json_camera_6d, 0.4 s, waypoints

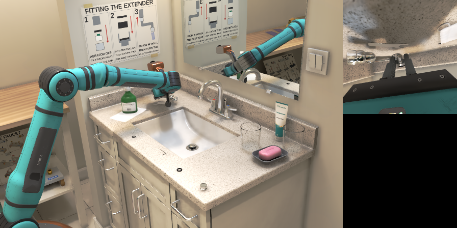R -67 -93 1915, -31 27 91, -89 27 -38, 23. Base. Camera 733, -6 -91 -41
{"arm": {"position": [-0.067, -0.093, 1.915], "rotation": [0.348, 0.925, -0.153, -0.886, 0.272, -0.375], "gripper": 0.023}, "base": [0.000, 0.000, 0.000]}

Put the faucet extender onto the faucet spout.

{"arm": {"position": [-0.002, -0.076, 1.807], "rotation": [0.047, 0.967, -0.252, -0.998, 0.057, 0.032], "gripper": 0.000}, "base": [0.000, 0.000, 0.000]}
